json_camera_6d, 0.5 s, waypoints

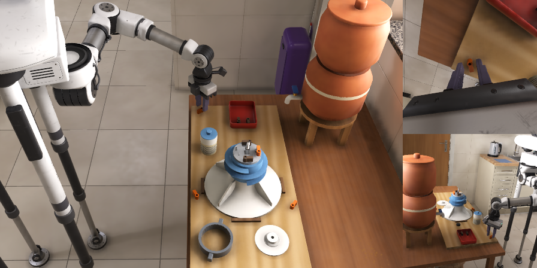R 2 -110 1547, -1 71 71, 64 55 -54, 28. Camera 1078, 1 -70 -72
{"arm": {"position": [0.002, -0.110, 1.547], "rotation": [0.766, -0.451, 0.458, 0.642, 0.548, -0.536], "gripper": 0.028}}

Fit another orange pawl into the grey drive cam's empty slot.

{"arm": {"position": [0.002, -0.102, 1.555], "rotation": [0.769, -0.449, 0.456, 0.640, 0.549, -0.538], "gripper": 0.009}}
